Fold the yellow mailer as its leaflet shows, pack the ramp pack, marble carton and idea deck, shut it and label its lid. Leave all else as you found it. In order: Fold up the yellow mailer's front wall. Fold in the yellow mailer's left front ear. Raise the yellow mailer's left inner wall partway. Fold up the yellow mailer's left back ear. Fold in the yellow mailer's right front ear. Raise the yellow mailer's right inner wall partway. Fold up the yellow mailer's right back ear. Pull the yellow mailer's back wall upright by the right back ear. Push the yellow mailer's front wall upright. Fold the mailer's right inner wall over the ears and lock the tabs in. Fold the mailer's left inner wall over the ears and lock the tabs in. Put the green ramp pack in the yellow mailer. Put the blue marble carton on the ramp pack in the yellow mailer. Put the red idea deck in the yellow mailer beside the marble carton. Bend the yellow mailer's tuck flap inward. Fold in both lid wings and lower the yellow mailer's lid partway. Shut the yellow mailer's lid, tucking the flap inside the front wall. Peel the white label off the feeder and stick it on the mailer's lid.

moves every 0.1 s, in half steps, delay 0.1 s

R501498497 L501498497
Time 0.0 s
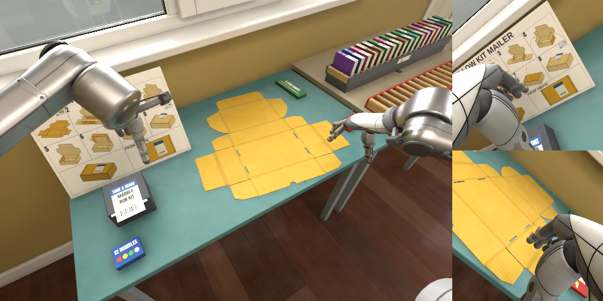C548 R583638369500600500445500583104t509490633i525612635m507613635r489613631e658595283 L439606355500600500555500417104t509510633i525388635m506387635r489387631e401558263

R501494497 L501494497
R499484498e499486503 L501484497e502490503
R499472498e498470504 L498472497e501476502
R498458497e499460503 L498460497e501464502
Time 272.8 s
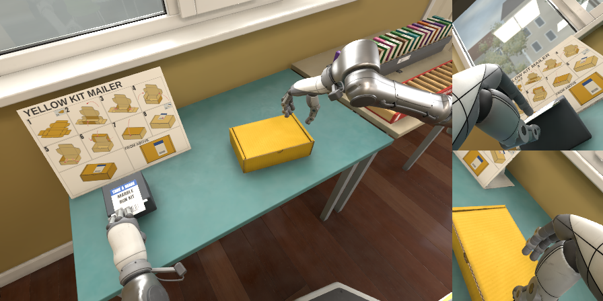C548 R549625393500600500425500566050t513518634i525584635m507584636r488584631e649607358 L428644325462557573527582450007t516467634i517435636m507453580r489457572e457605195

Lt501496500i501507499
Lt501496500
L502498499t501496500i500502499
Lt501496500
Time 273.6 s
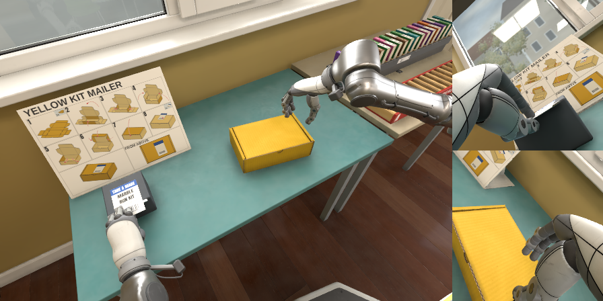C548 R549625393500600500425500566050t513518634i525584635m507584636r488584631e649607358 L427644326462557573527582449000t517459635i517441636m507453580r489457571e457605196

Lt501487495r500500497
L503500501t501488495m500500497r500500497
Lt500489495m500500497r500500497
Lt500489496m500500497r500500497
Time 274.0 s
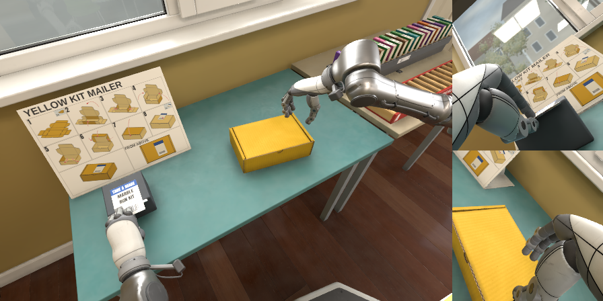C548 R549625393500600500425500566050t513518634i525584635m507584636r488584631e649607358 L427643326462557573527582450000t517458634i518443636m507453575r489456567e457605196

Lt501488496m500500497r500499497
Lt501488496m500500497r500499497
Lt501488496m500500497r500499497
R503498501500498500500t500502500i500499500m500497499r500498500 L503500498t501488496m500500497
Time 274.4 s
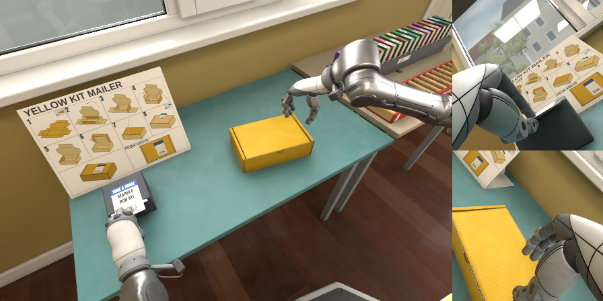C548 R549625393500600500425500566050t513518634i525584635m507584636r488584631e649607358 L427643326462557573527582450000t517458634i518443636m507453571r489455563e457606196

R508500504500486500500t501505500i500495500m500494499r500495500 L510494483t501488496m500499498r500499498
R512502511500472500500i500492500m500495500 L517482469t501489496m500499498
R517500515498464501500t501504500i500495500m500496500r500495500 L523456460t501490496m500499499r500498499
R517498515498462501500t501504500i500495500m500495500r500495500 L523428463t501490496
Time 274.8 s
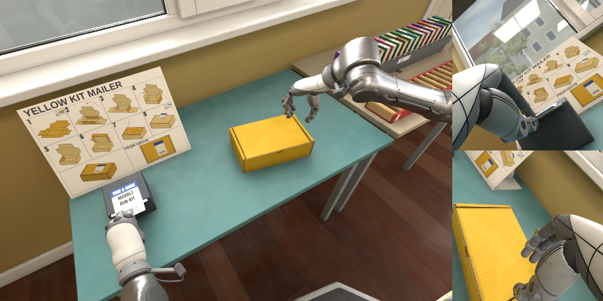C548 R550626395500600500416500555040t514522634i525578635m507578635r488580631e651605358 L429641322462557573527582449000t517457633i519444635m507452568r489454560e457604193

R516502516498462501500r500495500 L517406479t500490496i501512495
R514504517498464501500t501503500 L518398498500502500500t500490496e486456483
R515502519498464501500t500503500i500498500 L532410529t501489496e475472512
R516500516498464501500t501511497i500493498m500497499 L550432556501504502500t501489496e470496545
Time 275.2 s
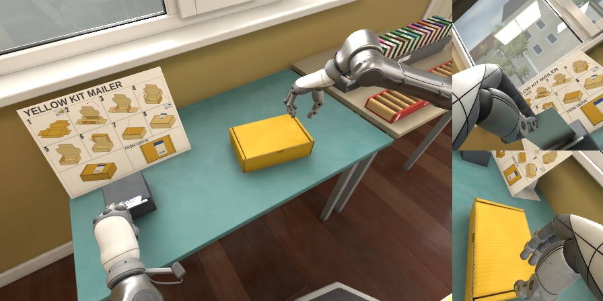C548 R553626398500600499405501530032t515526634i525574635m507574635r488574631e656600361 L433622319463558573527582449000t518456633i518445635m507452568r489453560e457595185

R516502516498464501500t500501500i501500500m500500501 L562460574501504502500t500489496e471524568
R514502517498464501500i500502501m500501501 L567478585501506502500t500489496e475540585
R515502514498464501500 L570488588500506500500t500489496e484550593
R515500514500464500500i500501500 L569490586500506500500t500489496e489550597
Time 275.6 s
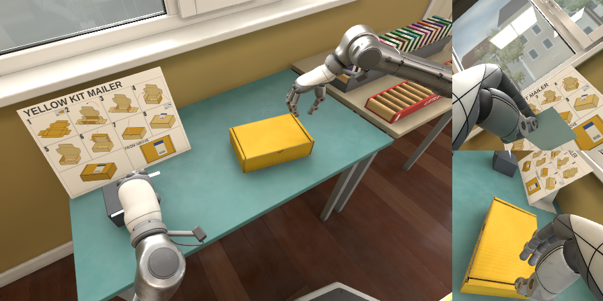C548 R555627401500600498400500507028t515529634i525573635m507573636r488574631e656595364 L444615333464557574525582448000t518456633i518445635m507452568r489453560e451598198

R516500516500462500500 L572490584502506499500t500489496e495550600
R515500514497464499500 L575490582502506499500t500489496e501550601
R508498509498478501500 L578492580500506500500t500489496e510548600
L582494575500506500500t500489496e517546600
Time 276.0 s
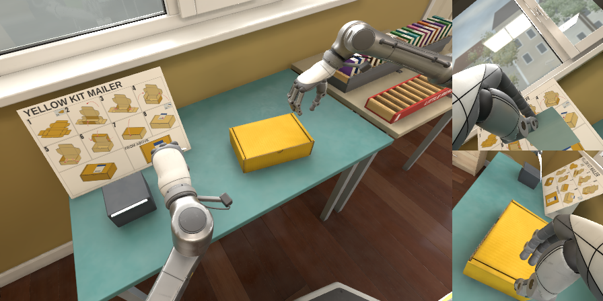C548 R558628405501600496402500478030t515528634i525573635m507574636r488574631e653590366 L460614354468557575523582448000t518456633i518445635m507452568r489453560e450609218

L588494568500506500500t500489496e525544597
R503498498 L592496563500506500500t500489496e531544595
L595496558500506500500t500489496e538542591
L598498554500506500500t500489496e543538587
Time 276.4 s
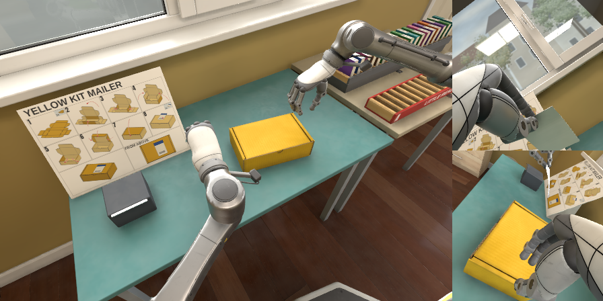C548 R558628405501600497403500477030t515528634i525573635m507574636r488574631e653590367 L478613369470557576521582447000t518456633i518445635m507452568r489453560e455618239

L600500548500506500500t500489496e549536583
L603500544500506500500t500489496e553534578
L605500540500506500500t500489496e558532574
L604502538500506500500t500489496e561528572
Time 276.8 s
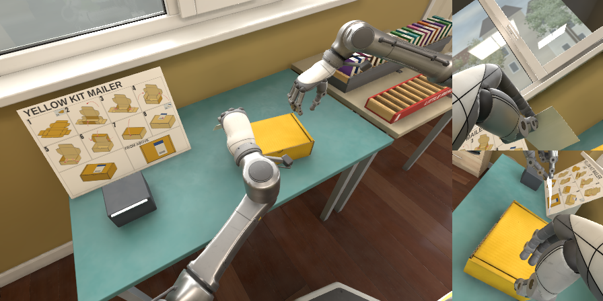C548 R558628405501600497403500477030t515528634i525573635m507574636r488574631e653590367 L497614378473557577519582446000t518456633i518445635m507452568r489453560e465626256

L604502536500506500500t500489496e563524568
L605502537500506500500t500489496e567520566
L604502536500506500500t500489496e570516564
L599506534500506500500t500489496e565512557
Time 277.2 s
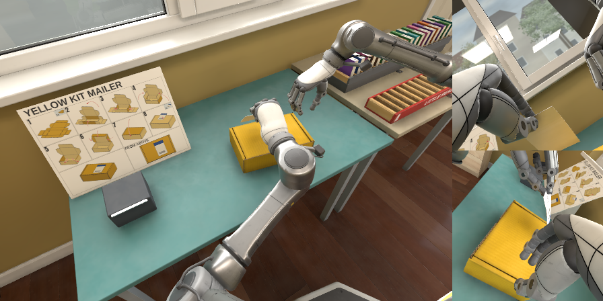C548 R558628405501600497403500477030t515528634i525573635m507574636r488574631e653590367 L522615388476557578516582445000t518456633i518445635m507452568r489453560e479632271

L569522523t500489496
L538536513t500489496
L514528503500502500500t500489496
L503510498t500489496
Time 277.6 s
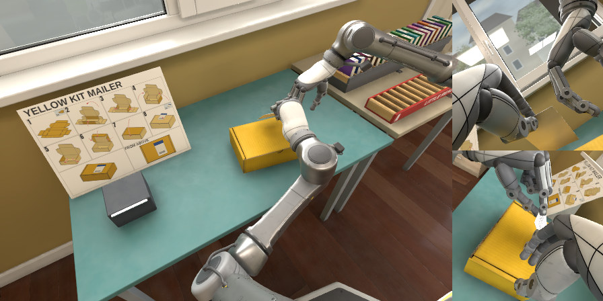C548 R559628405500600497403500477030t515528634i525573635m507574636r488574631e653590367 L534620393477557579515582445000t518456633i518445635m507452568r489453560e490635278

Lt500489496
Lt500489496
L499498498t500489496
Lt500489496
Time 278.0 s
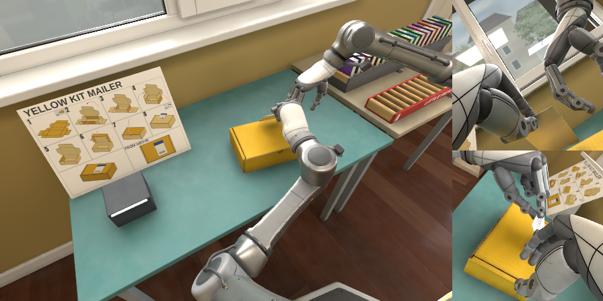C548 R558628405500600497403500477030t515528634i525573635m507574636r488574631e653590367 L535621392478557579515582445000t518456633i518445635m507452568r489453560e490635278

L498498497t500489496
L496498498t500489496
Lt500489496
Lt500489496
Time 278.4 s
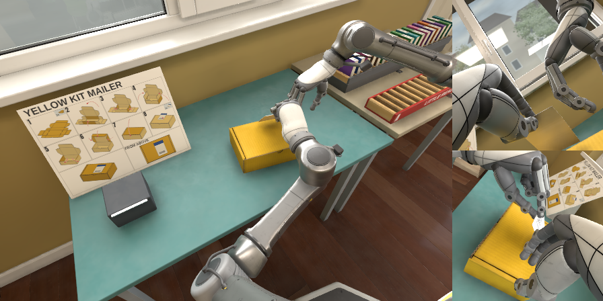C548 R558628405500600497403500477030t515528634i525573635m507574636r488574631e653590367 L534621392478557579515582445000t518456633i518445635m507452568r489453560e490635277

Lt499489496
Lt499489496
L502506496t499489496
L505522494502500499500t499489496
L506536491t499489496
L506538484503500501500t499489496e499506484
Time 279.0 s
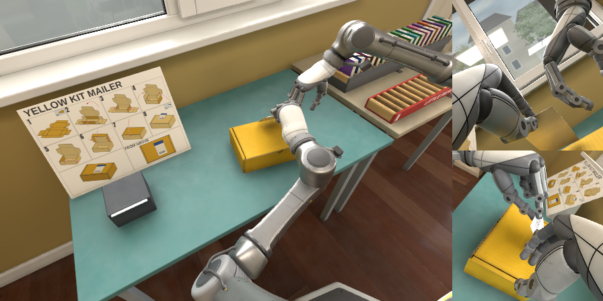C548 R558628405500600497403500477030t515528634i525573635m507574636r488574631e653590367 L535623392478557579515582445000t518456633i518445635m507452568r489453560e491635277

L505536479t499489496
L504536478t499489496
L504536481t499489496
L504536481t499489496
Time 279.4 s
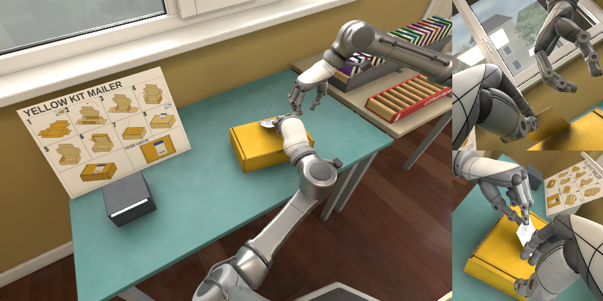C548 R558628405500600497403500477030t515528634i525573635m507574636r488574631e653590367 L536631389478556580515583446000t518456633i518445635m507452568r489453560e491637272

L503528486t499489496
L502512492t499489496
Lt499489496
Lt499489496
